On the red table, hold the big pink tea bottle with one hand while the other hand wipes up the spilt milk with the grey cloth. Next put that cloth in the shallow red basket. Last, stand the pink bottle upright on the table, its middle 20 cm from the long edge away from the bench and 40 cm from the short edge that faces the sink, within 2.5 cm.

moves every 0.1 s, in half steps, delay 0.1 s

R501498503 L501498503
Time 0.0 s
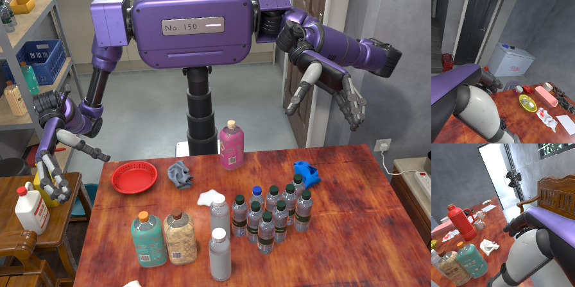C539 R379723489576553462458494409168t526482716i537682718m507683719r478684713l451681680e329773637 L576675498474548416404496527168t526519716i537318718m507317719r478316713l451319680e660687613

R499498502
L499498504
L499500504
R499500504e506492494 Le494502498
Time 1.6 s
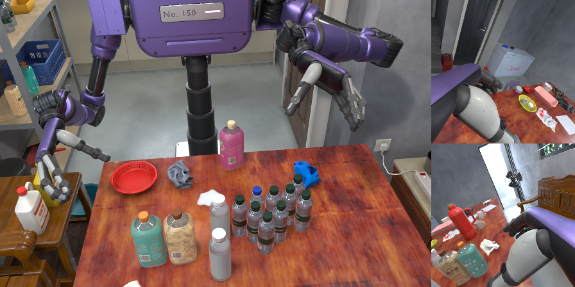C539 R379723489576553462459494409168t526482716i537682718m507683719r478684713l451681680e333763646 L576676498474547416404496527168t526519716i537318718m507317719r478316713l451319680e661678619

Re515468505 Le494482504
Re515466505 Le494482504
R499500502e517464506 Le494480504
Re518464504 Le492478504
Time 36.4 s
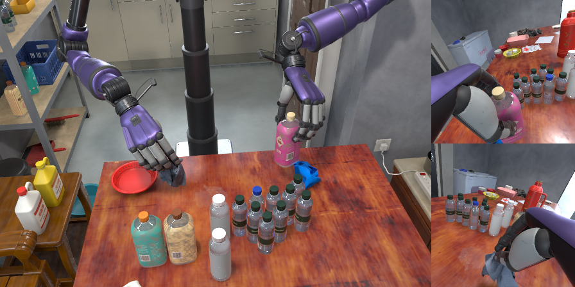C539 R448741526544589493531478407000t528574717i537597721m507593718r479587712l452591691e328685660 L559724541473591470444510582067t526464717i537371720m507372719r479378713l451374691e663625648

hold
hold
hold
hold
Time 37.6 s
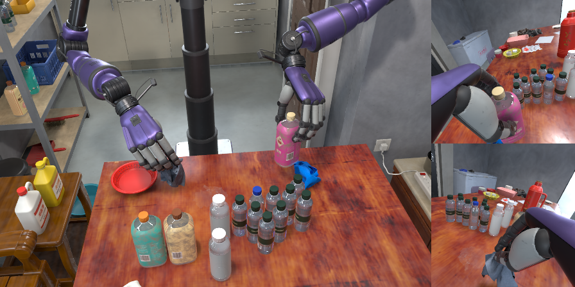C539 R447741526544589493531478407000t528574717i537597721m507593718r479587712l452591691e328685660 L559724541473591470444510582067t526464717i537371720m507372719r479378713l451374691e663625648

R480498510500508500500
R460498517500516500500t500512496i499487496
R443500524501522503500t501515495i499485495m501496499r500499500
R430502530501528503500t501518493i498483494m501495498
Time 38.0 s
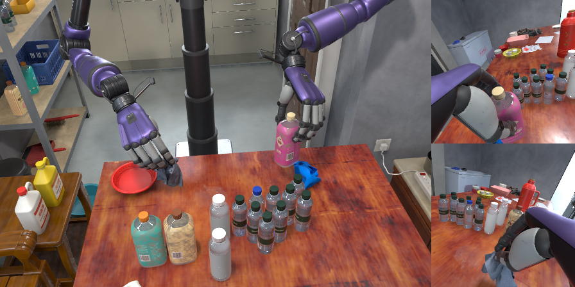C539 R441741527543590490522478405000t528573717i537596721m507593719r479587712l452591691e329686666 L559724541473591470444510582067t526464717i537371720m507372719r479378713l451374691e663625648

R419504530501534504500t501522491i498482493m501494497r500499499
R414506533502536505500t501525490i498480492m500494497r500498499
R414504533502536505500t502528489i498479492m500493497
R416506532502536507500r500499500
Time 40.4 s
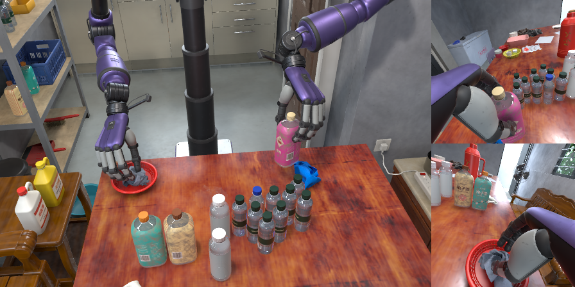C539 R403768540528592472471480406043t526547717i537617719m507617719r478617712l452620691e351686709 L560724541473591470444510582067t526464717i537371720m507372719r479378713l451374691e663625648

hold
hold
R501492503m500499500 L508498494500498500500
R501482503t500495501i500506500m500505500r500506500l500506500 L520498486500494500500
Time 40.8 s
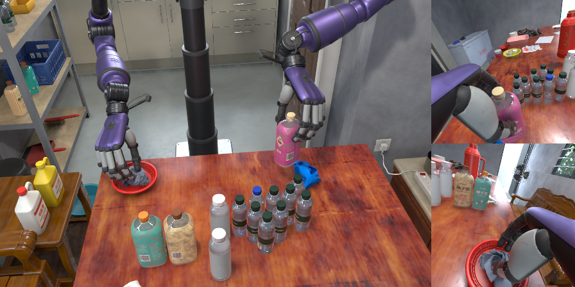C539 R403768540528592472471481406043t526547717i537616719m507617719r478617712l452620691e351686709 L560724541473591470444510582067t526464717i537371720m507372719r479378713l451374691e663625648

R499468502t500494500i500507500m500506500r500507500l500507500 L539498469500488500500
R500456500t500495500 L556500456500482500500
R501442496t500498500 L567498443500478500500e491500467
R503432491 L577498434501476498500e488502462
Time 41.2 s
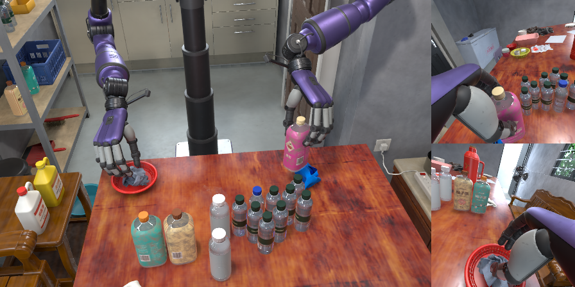C539 R403761540528592472471480407054t526542717i537622719m507622719r478623712l452627691e350685710 L569724533476591468435510576067t526464717i537371720m507372719r479378713l451374691e663625648

R506426479 L580500431499474497500e484508462
R507424469 L581502434499474497500e479514463
R509430463 L579508433499474497500e473520456
R508442465 L577516432499474497500e470526453
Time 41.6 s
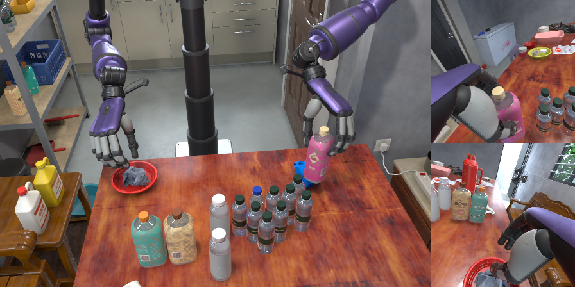C539 R404743534528592472470480407055t526541718i537623719m507623719r478624712l452627691e347687703 L589725515482592464421508561067t526464717i537371720m507372719r479378713l451374691e662624642

R506460472 L577522434497474497500e464530451
R504474484 L576526436498474495500e461534450
R502486494 L574528437498474495500e456536446
L568532441497476497500e454538445
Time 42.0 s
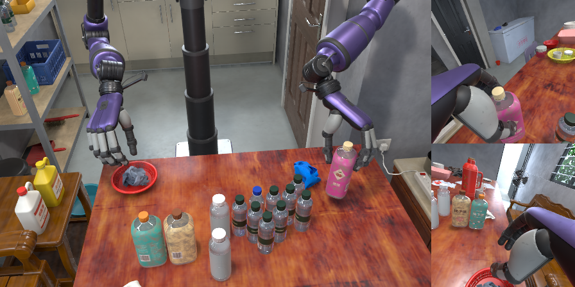C539 R405737530528592473471481406055t526541718i537623719m507623719r478624712l452627691e346688697 L606732500489592462411508545067t526464717i537371720m507372719r479378713l451374691e657628635

L557536454497480497500
L541540468498486495500
L522542485496490494500
L508542496
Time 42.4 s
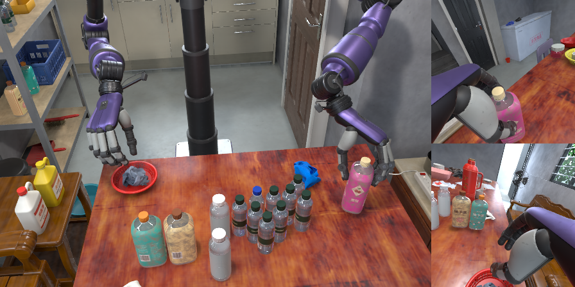C539 R405737529528592472471481406055t526541718i537623719m507623719r478624712l452627691e345688698 L616739492493592462407508536067t526464717i537371720m507372719r479378713l451374691e653631631

L499538504
L498528506
L496516505e475516476
L497508503
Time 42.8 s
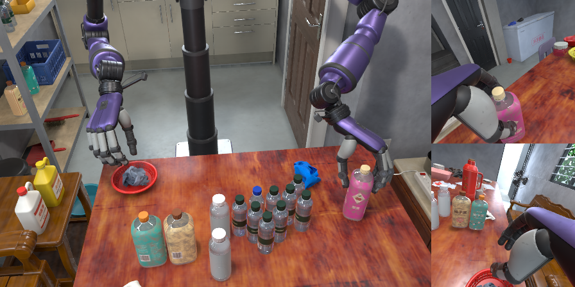C539 R405737529528592472471481406055t526541718i537623719m507623719r478624712l452627691e345688698 L616747492495592460407510534067t526464717i537371720m507372719r479378713l451374691e649636630

L497502501
hold
hold
Lt500478496i499515497m500508498
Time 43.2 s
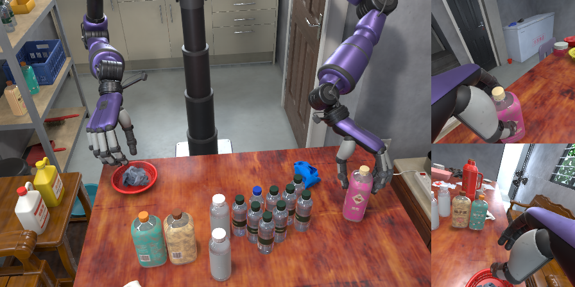C539 R405737529528592472471480406055t526541718i537623719m507623719r478624712l452627691e345688698 L616747492496591460407511534067t526464717i537371720m507372719r479378713l451374691e648637629

Lt500493499i500505499m500503499
Lt500501500i500499500m500499500r500499500l500499500
R501498503 Lt500502500i500498500m500498500r500497500l500497500
Lt500502500i500497500m500497500r500496500l500496500
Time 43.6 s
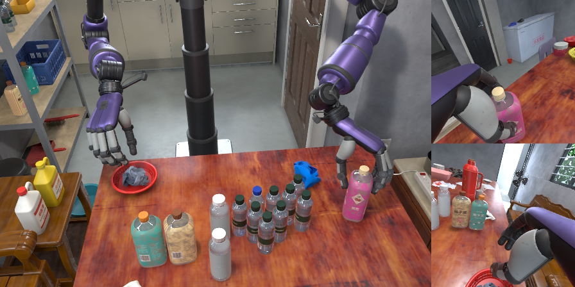C539 R405737529528592472471481406055t526541718i537623719m507623719r478624712l452627691e345688698 L616747492496592460407511534071t526467718i537369720m507370719r479377713l451373691e648637629

Lt500503500i500496500m500496500r500495500l500495500
Lt500511500i500489500m500489500r500484500l500484500
Lt500510500i500491500m500492500
Lt500506500i500496500
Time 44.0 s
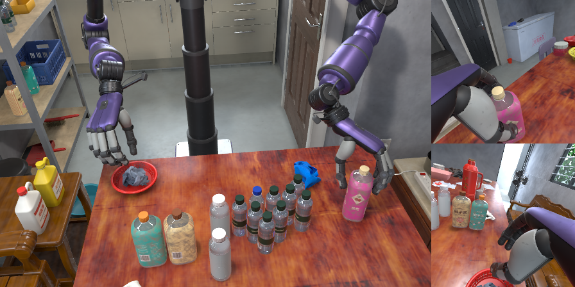C539 R405737529528592472471481406055t526541718i537623719m507623719r478624712l452627691e345688698 L616748492496592460407511534091t526476718i537359720m507360719r479362713l451358691e648637629

hold
L501498504
L503492510t500499500
L505486515t500503500i500497500m500497500r500496500l500497500
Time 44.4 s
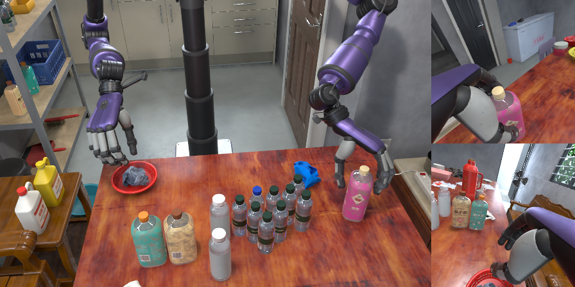C539 R405737529528592472471481406055t526541718i537623719m507623719r478624712l452627691e345688698 L616747492496592460407511534091t526477718i537360720m507360719r479359713l451356691e649636630

L508476524t500511500i500489500m500488500r500488500l500488500
L512468536t500512500i500488500r500488500l501492501
L517454547
L519442554l501499500e531466520
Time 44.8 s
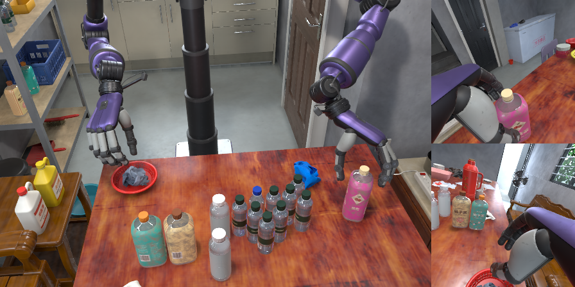C539 R405737529528592472471481406055t526541718i537623719m507623719r478624712l452627691e345688698 L619740499496591459407511534114t526488718i537348720m507348719r478347713l452346692e654632635

L522432557l500497499e534458523
L522428557e534456525
L520432552e528458523
L515442546e522466516
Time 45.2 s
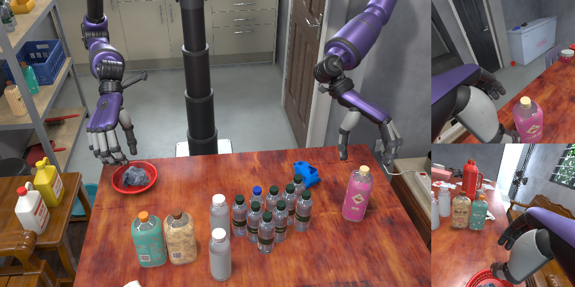C539 R405737529528592472471481406055t526541718i537623719m507623719r478624712l452627691e345688698 L623725510496591459407512534116t526489718i537347720m507348719r478347713l452344691e664621644

L512458532
L507476522
L505488510
hold
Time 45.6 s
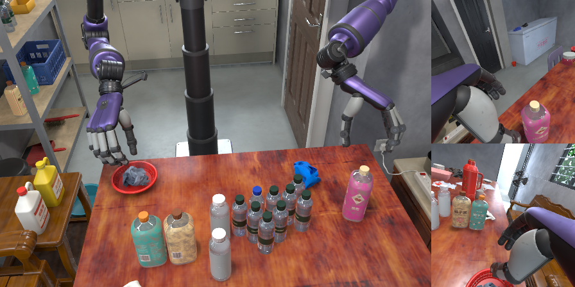C539 R405737529528592472471481406055t526541718i537623719m507623719r478624712l452627691e345688698 L625719515496591460407511534116t526489718i537347720m507348719r478347713l452344691e667616649

hold
hold
hold
hold
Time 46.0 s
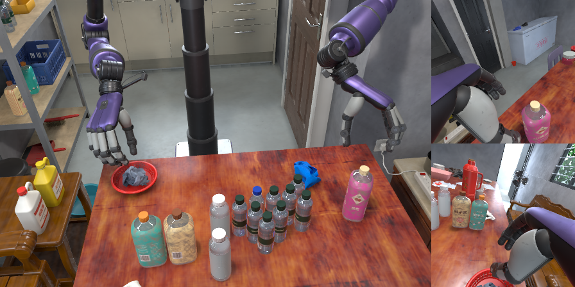C539 R405737529528592472471481406055t526541718i537623719m507623719r478624712l452627691e345688698 L625719515496592460407511534116t526489718i537347720m507348719r478347713l452344691e667616649

hold
hold
hold
hold
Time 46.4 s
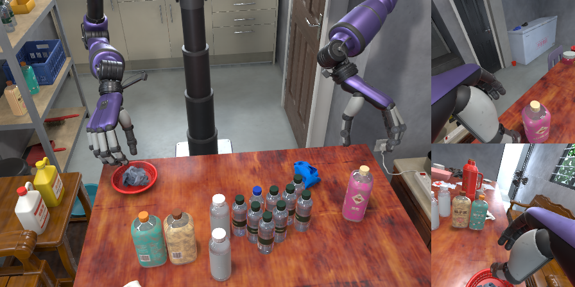C539 R405737529528592472471481406055t526541718i537623719m507623719r478624712l452627691e345688698 L625719515496592460407511534116t526489718i537347720m507348719r478347713l452344691e667616648

hold
hold
hold
hold
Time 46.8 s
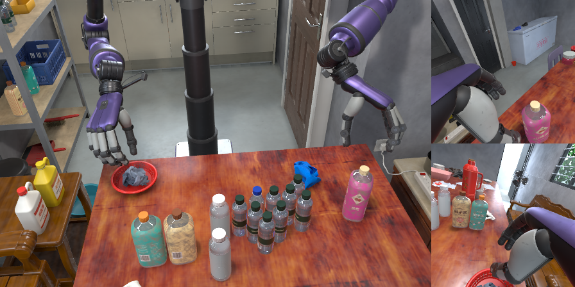C539 R405737529528592472471481406055t526541718i537623719m507623719r478624712l452627691e345688698 L625719515496592460407511534116t526489718i537347720m507348719r478347713l452344691e667616648

hold
hold
hold
hold
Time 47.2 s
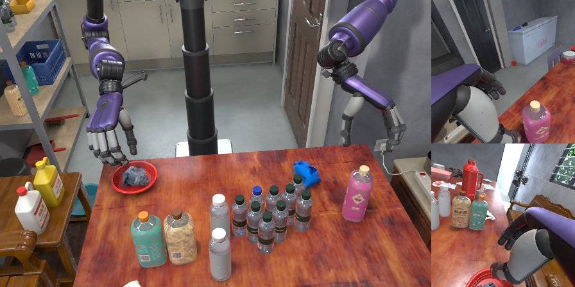C539 R405737529528592472471481406055t526541718i537623719m507623719r478624712l452627691e345688698 L625719515496592460407511534116t526489718i537347720m507348719r478347713l452344691e667616648

done
